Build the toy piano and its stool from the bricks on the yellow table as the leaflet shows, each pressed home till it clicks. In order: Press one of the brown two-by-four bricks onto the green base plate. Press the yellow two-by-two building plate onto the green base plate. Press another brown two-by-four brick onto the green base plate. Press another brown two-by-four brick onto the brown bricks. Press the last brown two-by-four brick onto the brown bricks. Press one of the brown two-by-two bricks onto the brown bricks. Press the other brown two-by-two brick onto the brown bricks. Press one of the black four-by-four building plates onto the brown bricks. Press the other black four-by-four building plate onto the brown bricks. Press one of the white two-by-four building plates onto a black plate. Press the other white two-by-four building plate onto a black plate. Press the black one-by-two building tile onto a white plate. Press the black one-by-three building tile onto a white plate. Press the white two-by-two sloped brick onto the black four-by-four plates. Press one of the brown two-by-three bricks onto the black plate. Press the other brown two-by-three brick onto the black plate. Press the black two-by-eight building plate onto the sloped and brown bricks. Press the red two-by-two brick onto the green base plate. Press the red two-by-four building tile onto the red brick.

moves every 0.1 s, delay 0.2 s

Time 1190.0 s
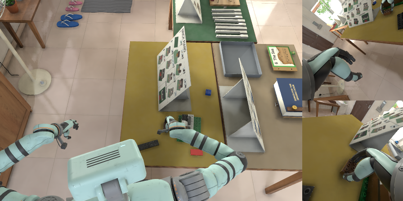C559 R521807394479598500508501600043t513512605i518568605m503568605e591757329 L407767368500600500460500408039t512487604i518435605m503435605e345722294

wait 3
R501499499
hold
R500499500
hold
hold
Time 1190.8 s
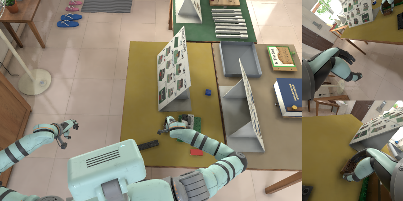C559 R521807394480598500508501600043t513512605i518568605m503568605e591757329 L407767368500600500460500408039t512487604i518435605m503435605e345722294

Rt501509499i500494500m500497500
Rt500503500i500498500m500499500
Rt500499500i500501500m500501500
Rt500499500i500501500m500501500
Rt500498500i500502500m500502500
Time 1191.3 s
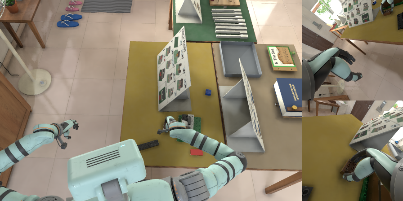C559 R521807394480598500508501600044t513512605i518568605m503569605e591757329 L407767368500600500460500408039t512487604i518435605m503435605e345722294

Rt500498500i500503500m500503500
Rt500494500i500505500m500505500
Rt500495500i500503500m500503500
hold
hold
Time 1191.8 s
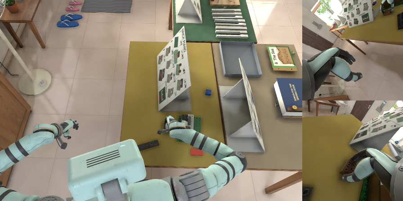C559 R521807394480598500508501600051t513509605i518572605m503572605e591757329 L407767368500600500460500408039t512487604i518435605m503435605e345722294

hold
R500498499
hold
R501498499
R501497499
R500495499
R500491499
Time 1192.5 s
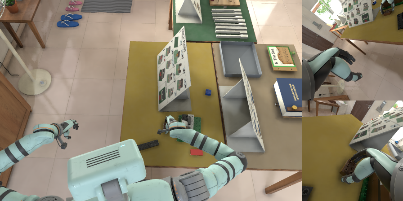C559 R521807394480598500508501600056t513505605i518574605m503574605e591757329 L407767368500600500460500408039t512487604i518435605m503435605e345722294

R500485499
R500481499500499500500t500502500i500498500m500497500
R500486500500494499500t500504500i500496500m500495500
R500493500500487498500i500495500
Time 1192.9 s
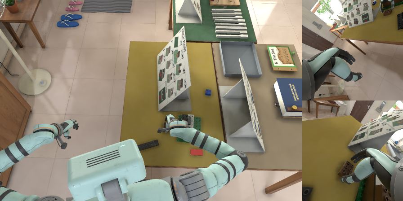C559 R521803394480598501508501600056t513505605i518574605m503574605e591756330 L407767368500600500460500408039t512487604i518435605m503435605e345722294

R500497499500479498500t500504500m500497500
R500497500501473497500t500503500
R499496500502470497500t500501500
R499497500501470497500t500502500i500498500m500499500
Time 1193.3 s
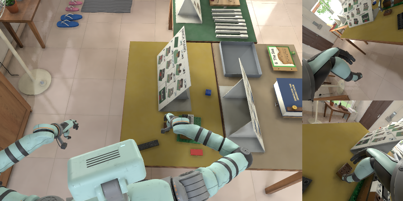C559 R521800394483599496483501599047t513509605i518569605m503569605e594750331 L407767368500600500460500408039t512487604i518435605m503435605e345722294

R500496500502470497500t500501500i500499500
R500496499502469497500
R499497499503469497500
R499497499503469497500
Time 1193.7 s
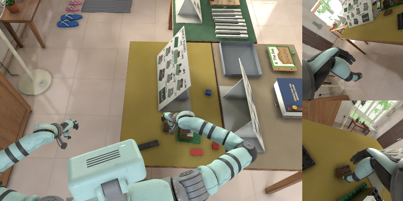C559 R521799394491599493441501580044t513511605i518568605m503568605e596741334 L407767368500600500460500408039t512487604i518435605m503435605e345722294

R500496499503469498500
R500496499503470499500
R499497499503472499500
R499497499503475499500
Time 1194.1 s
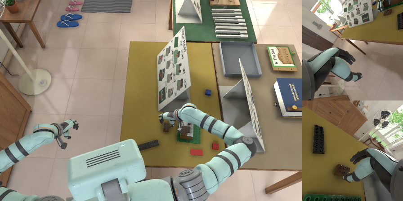C559 R521798394498600496410500544044t513511605i518568605m503568605e595737338 L407767368500600500460500408039t512487604i518435605m503435605e345722294

R500498499503481499500
R500498499502487500500
R500500499501494500500
R500502499
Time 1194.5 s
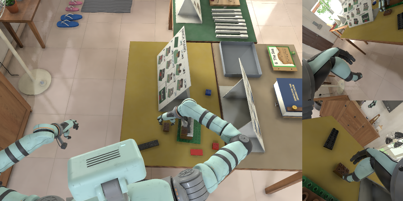C559 R521798395500600499401500514044t513511605i518568605m503568605e592739341 L407767368500600500460500408039t512487604i518435605m503435605e345722294

hold
hold
hold
R501503498
R502508497
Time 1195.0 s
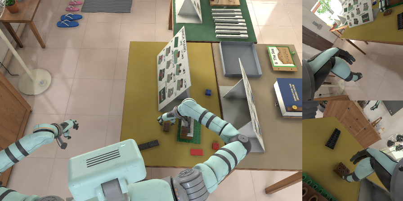C559 R521798395500600500400500508044t513511605i518568605m503568605e591740342 L407767368500600500460500408039t512487604i518435605m503435605e345722294

R501511498
R500512499t500502500i500497500m500497500
R500511499t500504500i500495500m500495500
R500509499500500500500t500504500i500495500
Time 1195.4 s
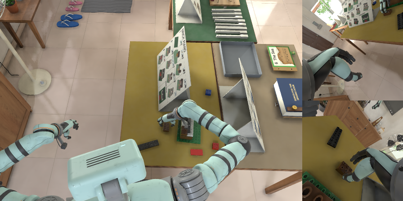C559 R521802394500600500400500508044t513511605i518568605m503568605e591742341 L407767368500600500460500408039t512487604i518435605m503435605e345722294

R500505499t500501500i500499500m501500500
R500502499t500506499i500496499m500498500
R500501499t500501500i500499500m501500500
Rt500504500i500496500m500498500
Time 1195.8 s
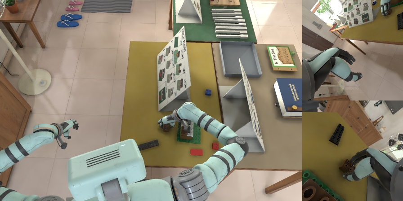C559 R521806394500600500400500509037t513514605i518563606m503564605e590744341 L407767368500600500460500408039t512487604i518435605m503435605e345722294

Rt499500500i500501500
Rt500502500i500498500m500498500
Rt500505500i500495500m500495500
Ri500495500
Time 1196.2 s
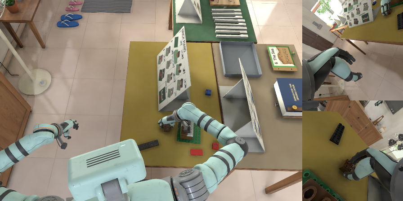C559 R521807394500600500400500509032t513517605i518561605m504563605e590745341 L407767368500600500460500408039t512487604i518435605m503435605e345722294

Rt500499500i499500500m500495500
Rt500504499i500498499m500500499
Rt501509498i500495499m500499499
Rt501514497i500493498m500499499
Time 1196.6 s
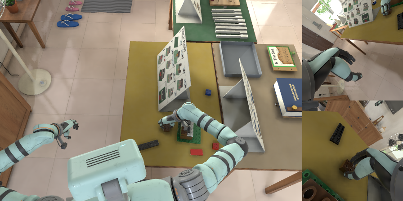C559 R521807394500600500400500509029t513518605i518559606m504559605e590745341 L407767368500600500460500408039t512487604i518435605m503435605e345722294

Rt501512497m500497499
Ri499492498
hold
hold
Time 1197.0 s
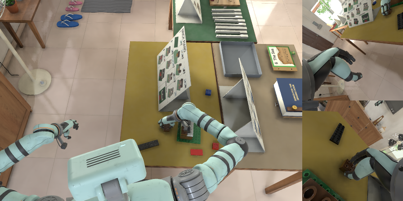C559 R521807394500600500400500509027t513519604i518559605m504560605e590745341 L407767368500600500460500408039t512487604i518435605m503435605e345722294

R500494499
R500490499
R500489499
R501488498
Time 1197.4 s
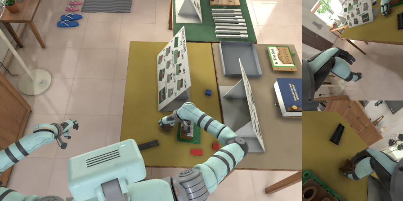C559 R521806394500600500400500509027t513520604i517559605m504560605e590744341 L407767368500600500460500408039t512487604i518435605m503435605e345722294

R507483492
R514476485
R522465480499501500500
R529458479
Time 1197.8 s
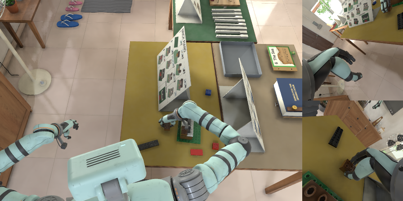C559 R523801393500600500400500509027t513520604i517559605m504560605e593740340 L407768368500600500460500408039t512487604i518435605m503435605e345722294

R538464489500502500500
R543475503
R535488523499502500500
R522499539499502500500
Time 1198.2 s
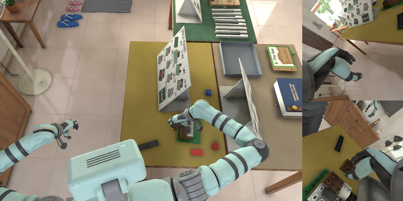C559 R535785386500600501401500511027t513520604i517559605m504560605e602724330 L407767368500600500460500408039t512487604i518435605m503435605e345722294

R511504536
R505503525500501499500
R502504512501501499500
R500506502
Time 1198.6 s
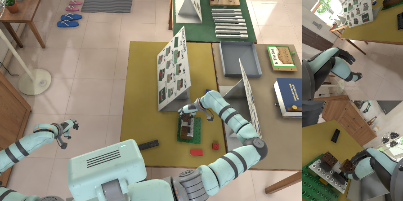C559 R546784399500600499401500513027t513520604i517559605m504560605e599727334 L407768368500600500460500408039t512487604i518435605m503435605e345722295

R500505498
R500503499
hold
R499500500
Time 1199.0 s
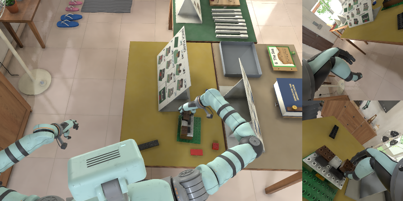C559 R547786402500600500401500514027t513520604i517559605m504560605e598730336 L407767368500600500460500408039t512487604i518435605m503435605e345722294

Rt500510498
R500498498
hold
hold
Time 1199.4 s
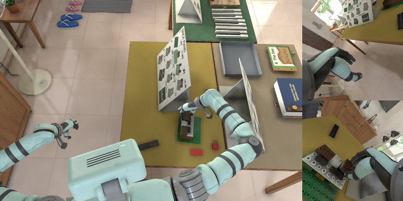C559 R547787403500600500401500514027t513520604i517559605m504560605e598731336 L407767368500600500460500408039t512487604i518435605m503435605e345722294

hold
R497501501
R495503502499500501500
R497507500
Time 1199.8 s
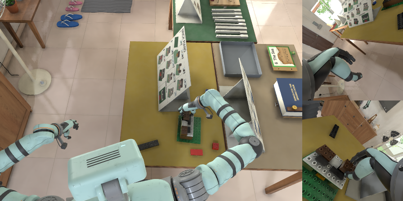C559 R547787403500600500401500514027t512519604i517559605m504560605e598730336 L407767368500600500460500408039t512487604i518435605m503435605e345722294

R500510498
R501508498
R501505498
R501504498
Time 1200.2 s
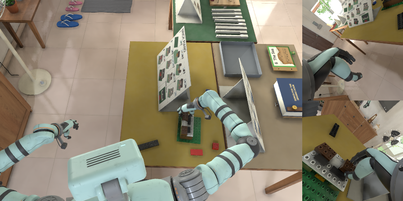C559 R546791403499600499401500514027t512519604i517559605m504560605e596733337 L407767368500600500460500408039t512487604i518435605m503435605e345722294

R500503498
R500501499
R500502499
R500503499
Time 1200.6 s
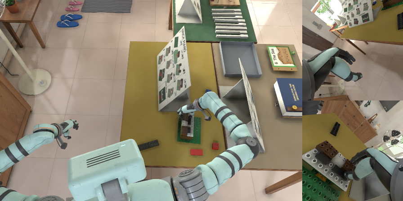C559 R546793403500600499401500514027t512519604i517559605m504560605e596734337 L407767368500600500460500408039t512487604i518435605m503435605e345722294

R500504499
hold
hold
hold
R500501499
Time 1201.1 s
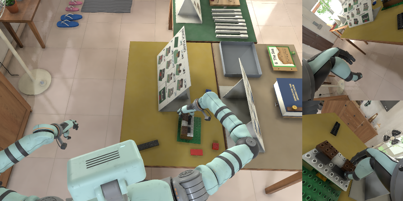C559 R546793403500600499401500514027t512519604i517559605m504560605e596735337 L407767368500600500460500408039t512487604i518435605m503435605e345722294

R500500499500501501500
R501499499
R501499498
R501499498
hold
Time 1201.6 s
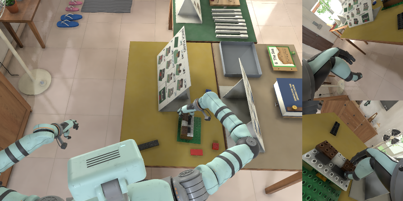C559 R546793403500600499401500515027t512519604i517559605m504560605e596734337 L407768368500600500460500408039t512487604i518435605m503435605e345722294

R501499498500501500500
hold
R500501499
R499502499
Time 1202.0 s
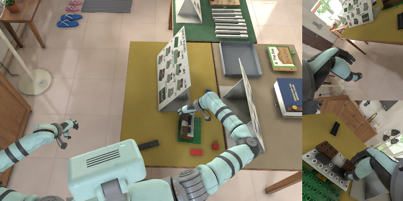C559 R546793403500600499401500515027t512519604i517559605m504560605e597734336 L407767368500600500460500408039t512487604i518435605m503435605e345722294

R499502499
hold
hold
R500501499
